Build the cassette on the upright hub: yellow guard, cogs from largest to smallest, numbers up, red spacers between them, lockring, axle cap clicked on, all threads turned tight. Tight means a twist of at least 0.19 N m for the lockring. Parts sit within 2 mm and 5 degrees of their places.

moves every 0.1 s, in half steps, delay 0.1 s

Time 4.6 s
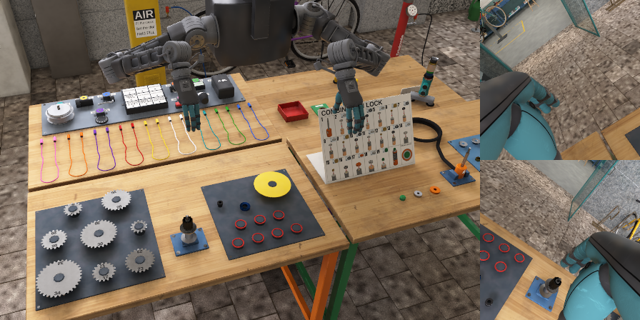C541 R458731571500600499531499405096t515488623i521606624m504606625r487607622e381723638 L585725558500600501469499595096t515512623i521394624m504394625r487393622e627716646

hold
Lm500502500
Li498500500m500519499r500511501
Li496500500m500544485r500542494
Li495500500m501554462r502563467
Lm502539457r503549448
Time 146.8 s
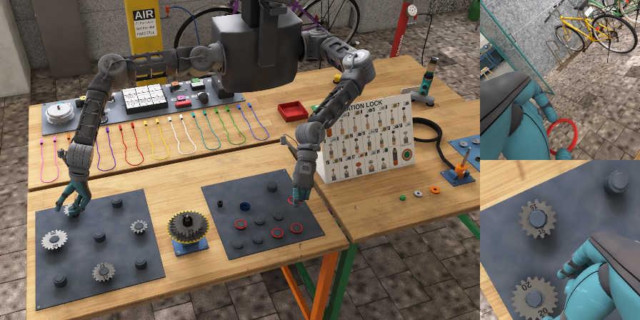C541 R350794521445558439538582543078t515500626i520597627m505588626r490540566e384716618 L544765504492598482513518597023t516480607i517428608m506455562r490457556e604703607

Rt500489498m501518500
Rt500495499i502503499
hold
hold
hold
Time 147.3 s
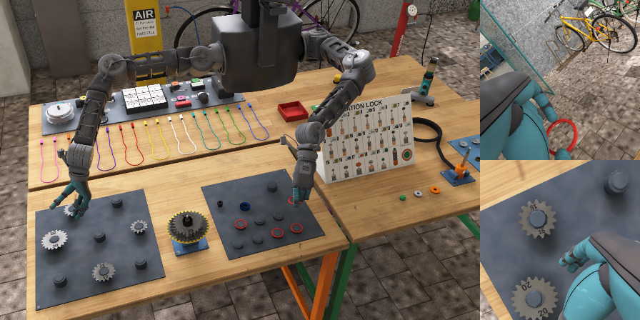C541 R350794521445558439538582543096t515488623i524606624m506606626r490540566e384715618 L544765504492598482513518597023t515480607i517428608m506455562r490457556e604703607

R500504500t500508501i500494501m500496499
R500506500t500516501i500485501m500489499
R502508501t500515501i500486501m500488500
R500508500t500512500i500489500m500487500
R500508500t500514500i500489500m500487500
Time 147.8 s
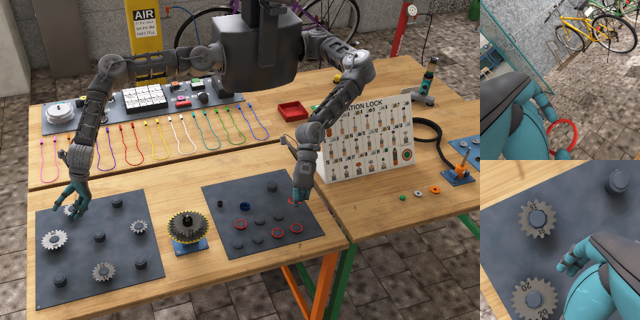C541 R350796521445558439538582543074t515504624i524591626m506594625r490540566e384716618 L544765504492598482513518597023t515480607i517428608m506455562r490457556e604703607

R500508500t500514500i500489500m500488500
R500508500t500513500i500489500m500488500
R500508500t500510500i500488500m500488500
R500508500t500509500i500488500m500488500
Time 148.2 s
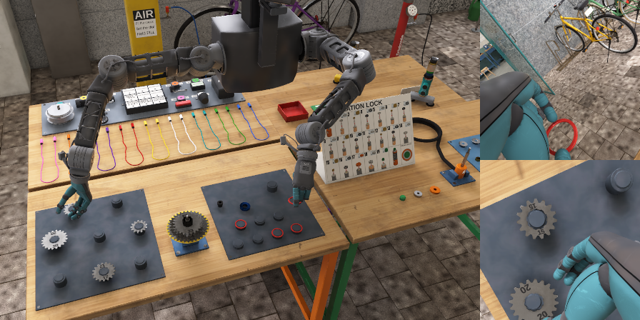C541 R350797521445558439538582543043t515520624i524577626m506578625r490540566e384717617 L544765504492598482513518597023t515480607i517428608m506455562r490457556e604703607

R500510500t500509500i500487500m500488500
R500512500t500509500i500494500m500490500
R500512500500498500500t500503500i500495500m500495500
R500512500t500499500m501500500
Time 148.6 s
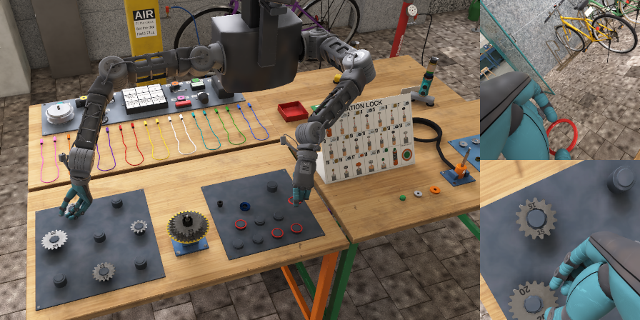C541 R350800521445558439538582543018t515531625i524564626m506563625r490540566e385717617 L544765504492598482513518597023t515480607i517428608m506455562r490457556e604703607

R500514500t500504498i500495499m500498499r500500499
R502514501t500501500i500499500m499500500r501500500
R502514501t500505499i500498499m499498499r500500499
R500514500t501508498i499496499m500496499r500500497
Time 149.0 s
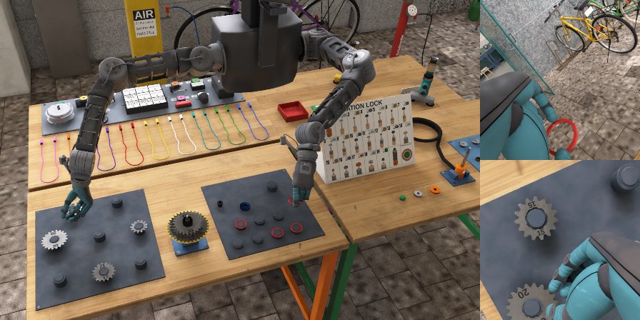C541 R350802521446557439538582543015t515532624i524560625m506563625r490540566e385718616 L544765504492598482513518597023t515480607i517428608m506455562r490457556e604703607

R500514500t501511497i499495498m500494498
R500512500t500496501i500503500m500502501r500500502
R500508500t499493502i501505501m500503501
R500508500498500499500
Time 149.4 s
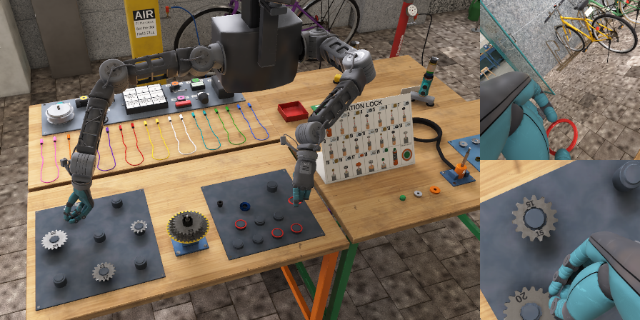C541 R350805521446558439538582543008t516537623i523559624m506560624r490540565e385719615 L544765504492598482513518597023t515480607i517428608m506455562r490457556e604703607

R500508500m500500501
R500506500
R500506500
R500506500
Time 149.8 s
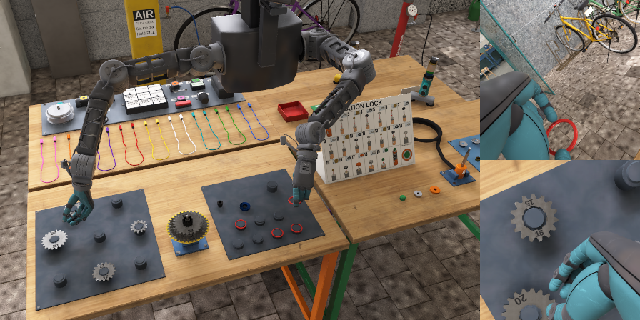C541 R350806521446557438538582543014t515532624i524561625m506561625r490540566e385720615 L544765504492598482513518597023t515480607i517428608m506455562r490457556e604703607

R500508500 Lt501494498
R500508500
R500506500
hold
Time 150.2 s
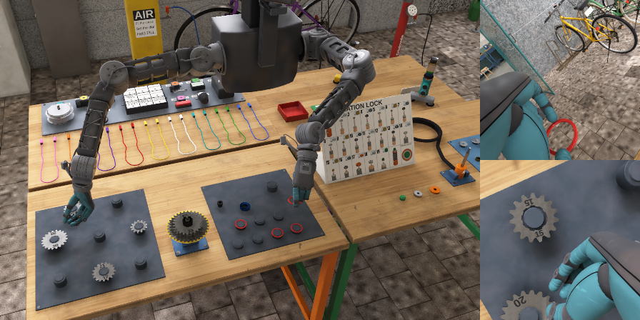C541 R350808521446557438538582543014t515532624i524561625m506561625r490540566e386720615 L544765504492598482513518597023t516480607i517428608m506455562r490457556e604703607

hold
hold
R496514495
R489528490
R487536486502500501500
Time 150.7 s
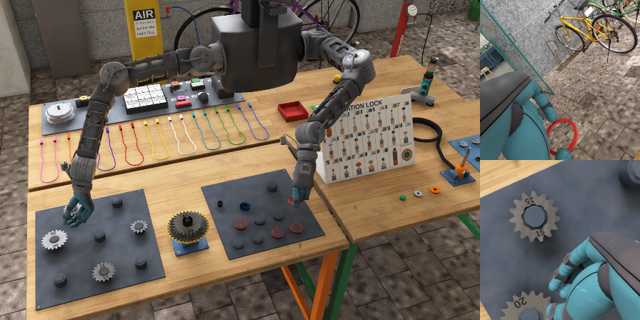C541 R349811520446557438538582543014t515532624i524561625m506561625r490540566e386723613 L544765504492598482513518597023t516480607i517428608m506455562r490457556e604703607

R483534484t500504500i500496500m500495500
R483526484
R483516484t500504500i500495500m500494499
Rt500504500i500495500m500494499
